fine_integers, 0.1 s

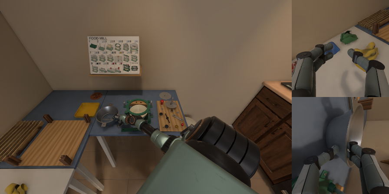R 670 -330 59, 85 18 -49, 48 10 87, 4, tips 0 -12 145, 12 9 147, -12 10 147. L 507 367 244, 84 43 -34, 29 -87 -39, 32, tips 0 25 145, 12 -24 147, -12 -24 147. Base. Head -48 40. Camera 109 -64 776, 51 -57 -64, -75 -66 0
66986,-33038,5939,14327,17605,10292,421,0,-1170,14534,1152,947,14685,-1151,976,14671,50728,36696,24439,-22261,-577,-14122,3221,0,2511,14537,1152,-2442,14702,-1151,-2399,14673,0,0,0,-8440,6983

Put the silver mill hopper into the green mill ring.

67104,-33065,7438,14371,17576,10265,0,0,1845,12734,1152,-1308,13486,-1152,-1229,13473,50744,36695,24427,-22267,-580,-14121,3276,0,2574,14532,1151,-2449,14697,-1151,-2483,14665,2,-1,3,-8437,6984
